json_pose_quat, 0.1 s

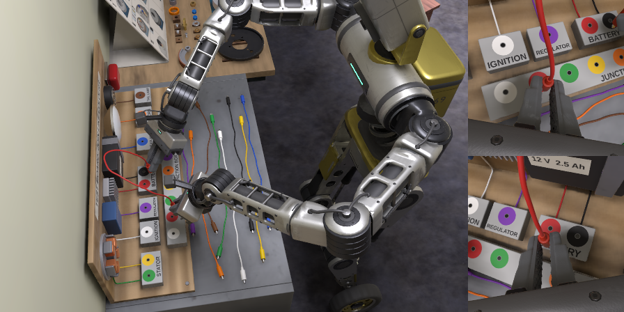R 633 -22 98, 53 27 -81, 39 -92 -5, 10. L 593 115 96, 47 -37 -80, -57 -82 5, 10. Base. Camera 600 775 1174, -14 -58 -81, -97 24 -1
{"right": {"position": [0.633, -0.022, 0.098], "rotation": [0.085, -0.934, -0.179, -0.298], "gripper": 0.010}, "left": {"position": [0.593, 0.115, 0.096], "rotation": [0.116, 0.908, -0.277, 0.293], "gripper": 0.010}, "base": [0.000, 0.000, 0.000]}

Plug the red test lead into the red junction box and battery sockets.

{"right": {"position": [0.649, -0.016, 0.080], "rotation": [0.076, -0.922, -0.179, -0.335], "gripper": 0.000}, "left": {"position": [0.599, 0.114, 0.079], "rotation": [0.108, 0.896, -0.276, 0.330], "gripper": 0.000}}
